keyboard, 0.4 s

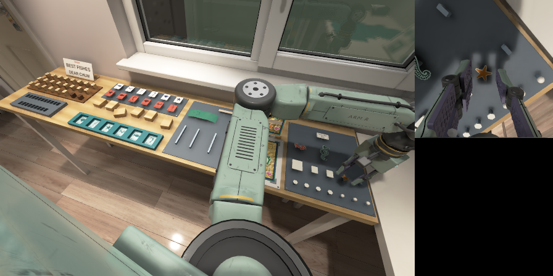R 463 506 263, -1 100 0, 41 0 -91, 33. Base. Camera 543, 0 77 64, 100 0 0

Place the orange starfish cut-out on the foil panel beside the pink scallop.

> d1 f10
